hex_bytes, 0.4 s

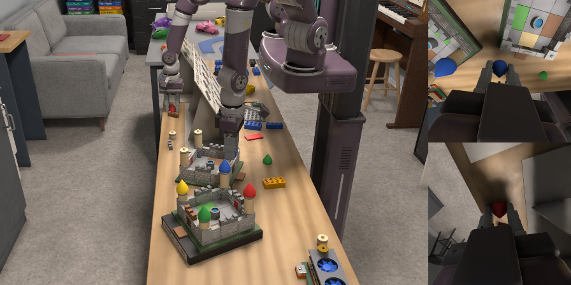R -175 754 1664, -1 100 0, 100 1 -3, 31. L 48 635 1092, 0 100 -1, 29 1 96, 30. Base. Camera 770, 0 48 88, 100 0 0

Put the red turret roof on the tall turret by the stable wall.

800800800800800800FF8CDE8746B17FB7FF818FFF800800800
